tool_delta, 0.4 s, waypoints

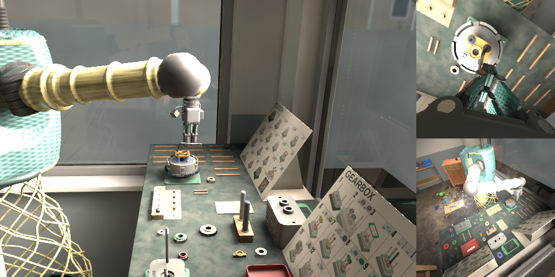R -59 503 1379, -1 100 -1, -29 0 96, 0. Base. Camera 640, 1 33 94, 100 -3 0

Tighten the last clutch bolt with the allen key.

R555437500500499500500 B500500501
